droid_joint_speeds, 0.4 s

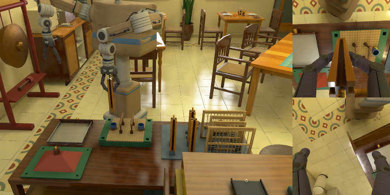R joints 126 41 -128 119 -67 17 73, 345 -304 328, 0 -1 -100, 0 100 -1, 126, tips 0 -74 146, 0 74 147. L joints 101 23 -112 109 -70 4 115, 353 186 245, 0 0 -100, -50 87 1, 18, tips 0 19 145, 0 -16 146. Torso joints 735. Base. Camera 1290 1042 854, -74 -49 -47, -55 84 -1

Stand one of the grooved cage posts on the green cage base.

[0.00, 0.00, 0.00, 0.01, 0.00, -0.01, 0.01, 0.00, 0.000, 0.000, 0.000, 0.000, 0.000, 0.000, -0.29, -0.26, -0.12, -0.39, 0.17, -0.17, -0.11, 0.97, 0.000, 0.000, 0.000, 0.000, 0.000, 0.000, 0.001, 0.000, 0.000, 0.000]
